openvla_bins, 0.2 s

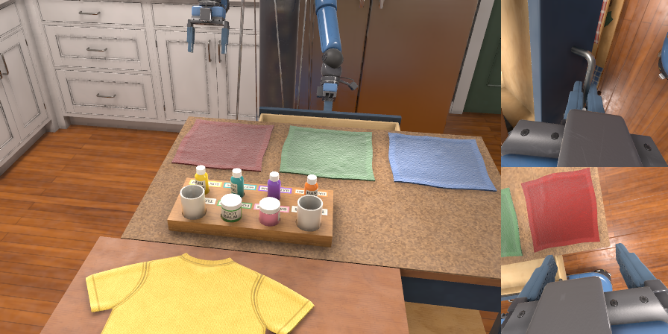R -132 -361 1412, -6 98 17, -99 -9 14, 94. L 282 -178 1701, -10 99 -1, 12 3 99, 10. Base. Camera 1541, -1 -82 -57

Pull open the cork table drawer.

128 128 128 128 128 128 255 128 128 128 128 128 128 16 128 128 128
